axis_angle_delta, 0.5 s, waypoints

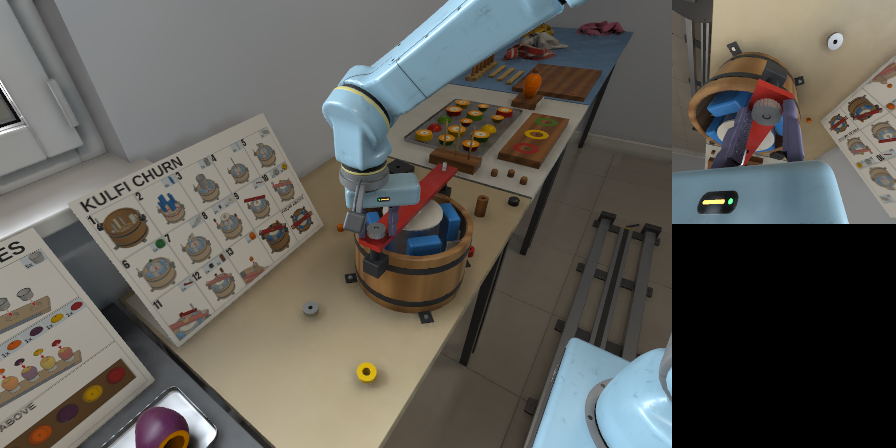R 499 32 202, 0 0 -100, 76 65 0, 37. Base. Camera 243 393 564, 52 -59 -62, -78 -62 -6

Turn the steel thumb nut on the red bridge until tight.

position: -1.7 0.6 0.0; rotation: 0.00 0.00 1.00 61.7
base: 0.0 0.0 0.0
